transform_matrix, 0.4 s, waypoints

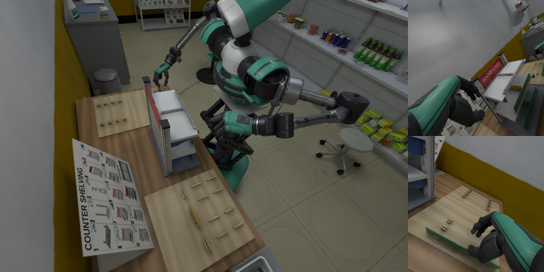R 317 -374 851, 10 26 -96, 99 1 11, 24, tips 15 27 124, 24 66 125, 6 66 125, -10 40 66, -21 39 59. L 315 310 1099, 29 -39 -87, -68 55 -48, 28, tips 15 -25 125, 24 -68 126, 6 -69 126, -10 -40 66, -21 -39 60. Base. Camera 605 677 1582, -35 -56 -75, -89 44 9
right matrix: -0.041 0.994 0.101 0.317 0.965 0.014 0.261 -0.374 0.258 0.108 -0.960 0.851; gripper: 0.024; thumb: 0.015 0.027 0.124; index: 0.024 0.066 0.125; middle: 0.006 0.066 0.125; ring: -0.010 0.040 0.066; little: -0.021 0.039 0.059
left matrix: -0.672 -0.681 0.291 0.315 -0.733 0.554 -0.395 0.310 0.108 -0.478 -0.872 1.099; gripper: 0.028; thumb: 0.015 -0.025 0.125; index: 0.024 -0.068 0.126; middle: 0.006 -0.069 0.126; ring: -0.010 -0.040 0.066; little: -0.021 -0.039 0.060
base: 0.000 0.000 0.000

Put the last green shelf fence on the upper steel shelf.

right matrix: -0.010 0.996 0.085 0.313 0.966 -0.013 0.259 -0.362 0.260 0.085 -0.962 0.809; little: -0.022 0.039 0.059
left matrix: -0.569 -0.747 0.344 0.302 -0.808 0.428 -0.405 0.348 0.156 -0.508 -0.847 1.098; ring: -0.010 -0.041 0.065
